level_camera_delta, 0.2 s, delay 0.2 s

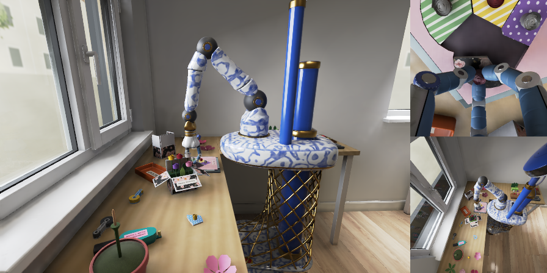R -79 410 1019, 1 100 1, 56 0 -83, 11, tips 0 -13 145, 12 7 145, -12 7 145. Base. Camera 445, 0 26 97, 100 2 0

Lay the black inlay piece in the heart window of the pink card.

R496506498500500500489t500512493i482490489m518492489
